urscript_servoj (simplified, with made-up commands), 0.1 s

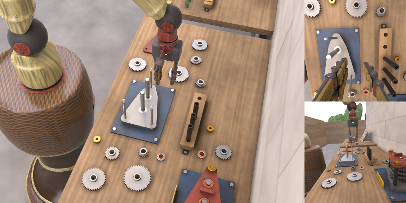R joints 10 1 28 108 0 42 -80, 487 -74 1033, 0 0 -100, 94 -34 0, 36. Torso joints 263. Camera 385 -898 2018, 4 59 -80, 100 -6 0
servoj([0.1663, 0.0255, 0.4918, 1.8917, 0.0085, 0.7320, -1.3969])
rq_move(186)
set_torso([0.263])

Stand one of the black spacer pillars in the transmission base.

servoj([0.2100, 0.1364, 0.4710, 1.7665, 0.0037, 0.7596, -1.4366])
